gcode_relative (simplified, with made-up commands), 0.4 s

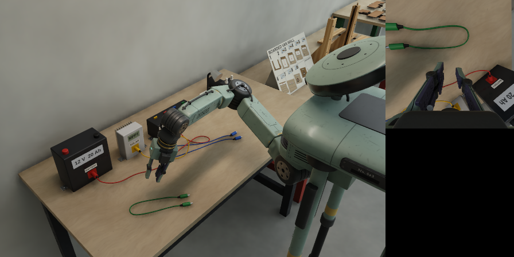R 598 333 915, 26 25 -93, 52 78 35, 27. Base. Camera -128 875 1767, 56 -58 -59, -72 -69 -1

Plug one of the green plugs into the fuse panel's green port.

G91 G1 X-34.8 Y-16.9 Z-6.9 A-13.3 B8.6 C36.6 S26.7
